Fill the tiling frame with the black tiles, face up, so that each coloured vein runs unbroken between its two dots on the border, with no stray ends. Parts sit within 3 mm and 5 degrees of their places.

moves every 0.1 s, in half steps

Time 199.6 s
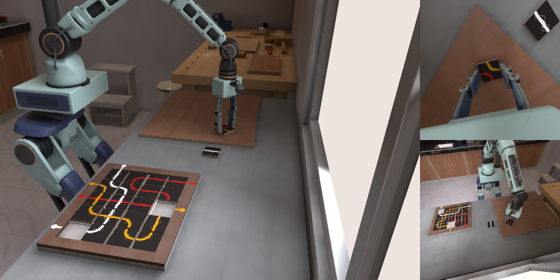C527 R517633544500600500427500432054e448509545

R500484500
R499468496500498500500
R492460475500494500500
R481464450500490500500
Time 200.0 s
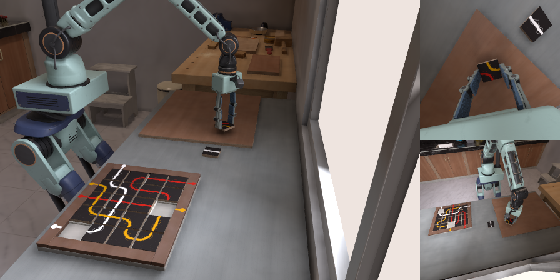C527 R516628542500600500428500430054e445506544

R474468424500488500500
R467476410500488500500
R464484402501486502500
R464488400501486502500
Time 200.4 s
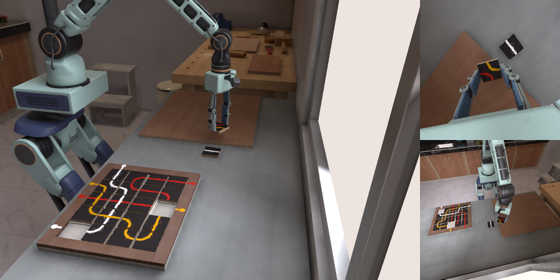C527 R509623523500600500435500424054e439500534

R466490400500486500500
R466492400500486500500
R464494402498486501500
R464496402498486501500
